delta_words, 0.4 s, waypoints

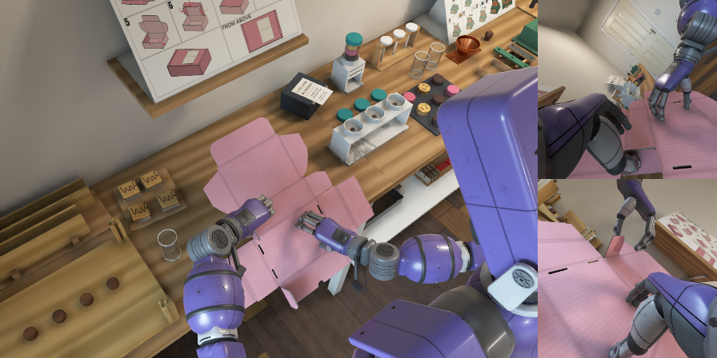R 136 1096 606, -37 79 49, -72 -58 38, 74, tips 14 3 125, 21 92 126, 4 93 125, -12 94 122. L -7 985 580, 8 90 43, -70 36 -62, 44, tips 14 -17 124, 21 -76 125, 4 -77 125, -12 -77 122. Base. Camera 1121, 2 81 59, 100 -2 0

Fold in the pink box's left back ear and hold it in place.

R down 5 away 3 tipaway 0 open 1t500499500i500500500m500499500r500500500 L right 36 down 16 away 40 tipnear 10 cw 3 tipleft 5 close 1t500499500i500500500m500500500r500500500 B500500500
